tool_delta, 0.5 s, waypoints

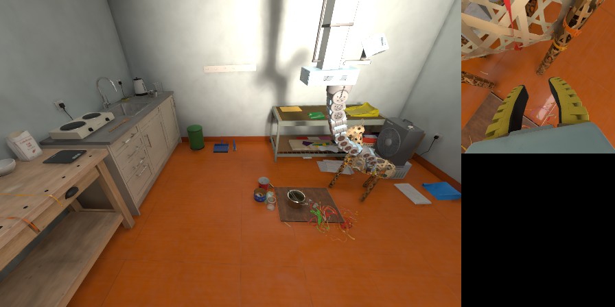R 1296 1183 1385, 37 91 20, 71 -14 -69, 43. Base. Camera 1588, -2 54 84, 100 4 0

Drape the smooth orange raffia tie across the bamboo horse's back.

R498505463500500500499 B500500500
